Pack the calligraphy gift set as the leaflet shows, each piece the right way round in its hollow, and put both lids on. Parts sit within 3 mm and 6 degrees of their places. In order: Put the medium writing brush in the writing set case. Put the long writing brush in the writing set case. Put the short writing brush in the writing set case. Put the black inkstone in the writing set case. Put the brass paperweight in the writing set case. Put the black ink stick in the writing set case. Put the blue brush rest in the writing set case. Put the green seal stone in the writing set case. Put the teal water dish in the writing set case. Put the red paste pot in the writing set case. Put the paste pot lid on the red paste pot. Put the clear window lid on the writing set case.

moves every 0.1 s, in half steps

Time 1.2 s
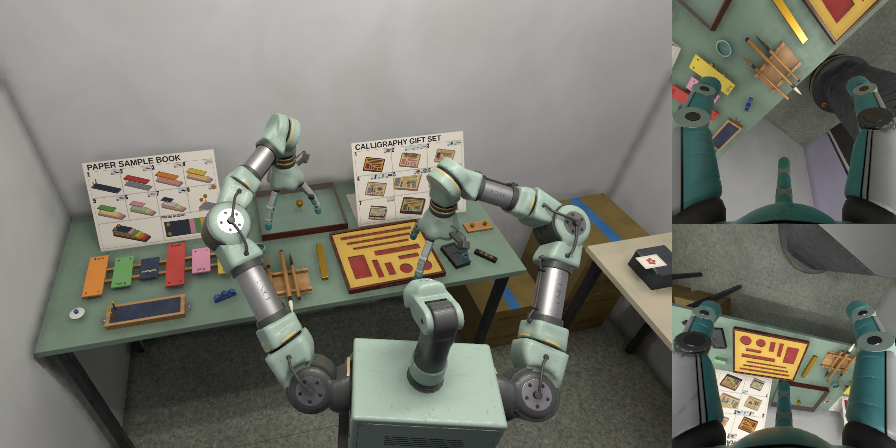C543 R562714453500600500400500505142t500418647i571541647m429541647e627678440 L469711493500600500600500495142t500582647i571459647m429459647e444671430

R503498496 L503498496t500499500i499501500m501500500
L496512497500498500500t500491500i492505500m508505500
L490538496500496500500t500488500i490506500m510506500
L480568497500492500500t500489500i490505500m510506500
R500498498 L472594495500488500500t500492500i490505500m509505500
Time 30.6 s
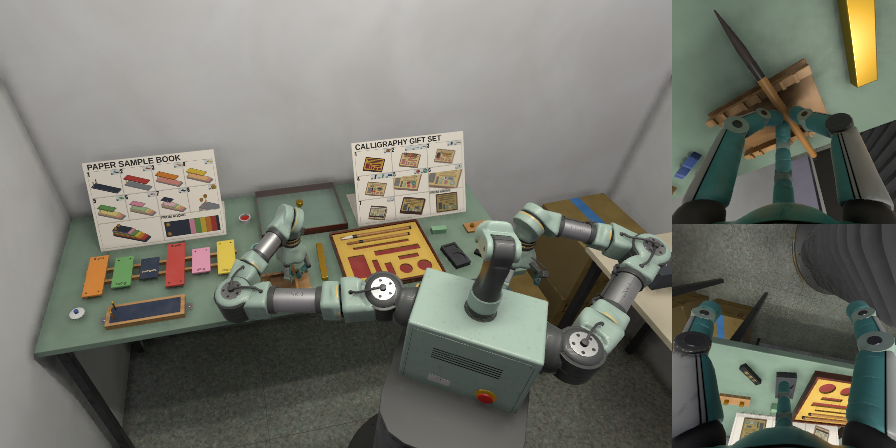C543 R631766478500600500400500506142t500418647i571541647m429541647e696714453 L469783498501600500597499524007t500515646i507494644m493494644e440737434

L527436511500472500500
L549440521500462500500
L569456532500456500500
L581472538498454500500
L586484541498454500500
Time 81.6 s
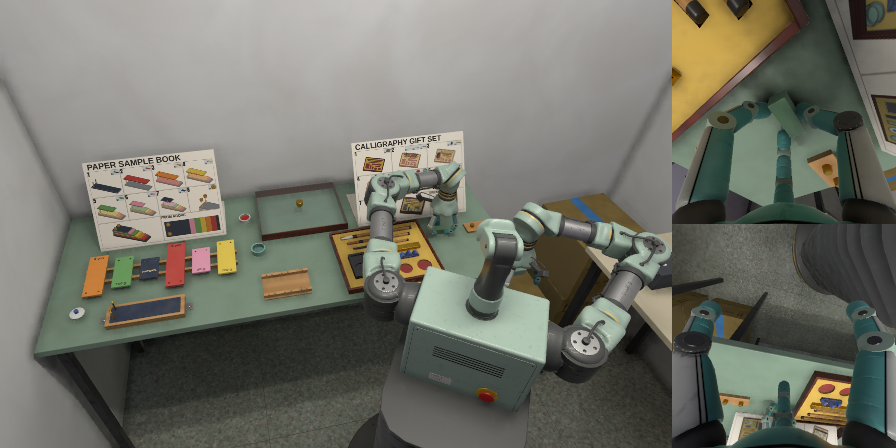C543 R631766478500600500400500505142t500418647i571541647m429541647e696714454 L596788557500600500488500599031t500523647i520488647m479488647e536720520

Lt500496497i495504497m505503497
Lt500494496i494505496m506505496
L498492498m505504497
L499470496500508500500t500493498m504504499
L497446495500518500500i497505499m502504499
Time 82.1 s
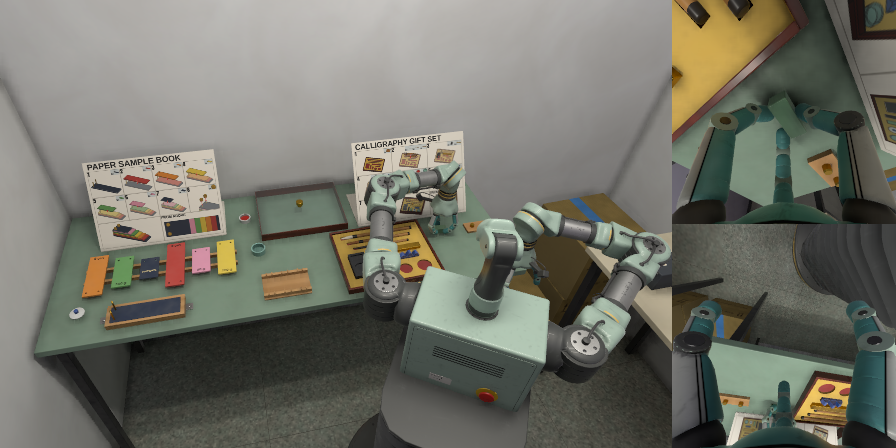C543 R631766478500600500400500505142t500418647i571541647m429541647e696714454 L596787557500600500488500599027t500523646i516489645m483489645e536719520

L488428488502530500500i496504498m504504498
L477424478502538500500
L464434463500542500500
L452448451500544500500
L443466443500546500500
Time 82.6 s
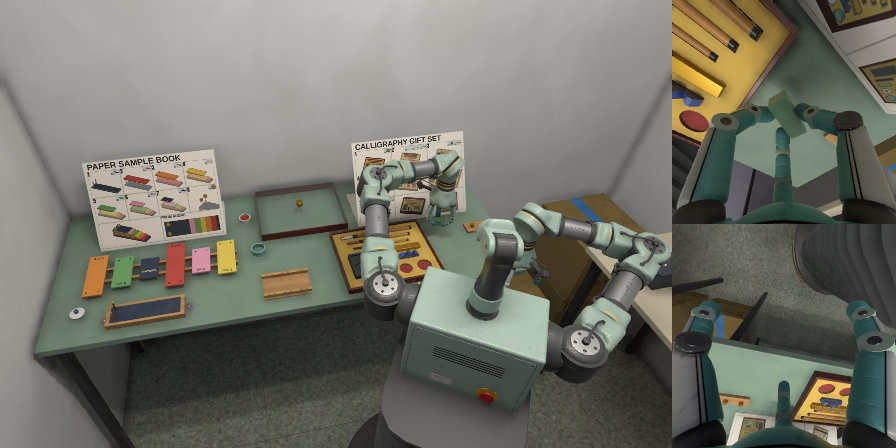C543 R631766478500600500400500505142t500418647i571541647m429541647e696714454 L591773552500600501515499599025t500523646i515489645m484489645e528709519

L437478440500546500500
L436488438498546502500
L434494438498546502500
L436496436498546502500
L436496436500546500500
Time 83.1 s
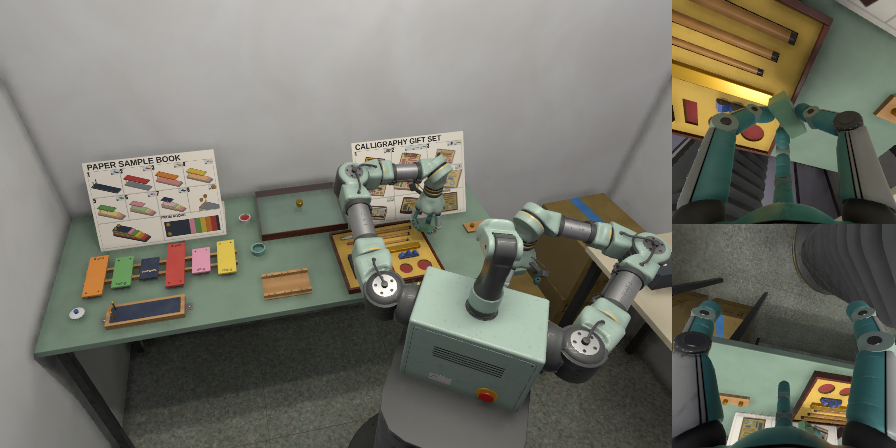C543 R630766478500600500400500505142t500418647i571541647m429541647e696714454 L577771540500600500547500588025t500523646i515489645m484489645e511706516

L436498436500546500500
L436496438500546500500
L436498438498546500500
L436498438498546500500
L436498436500546502500i498505499
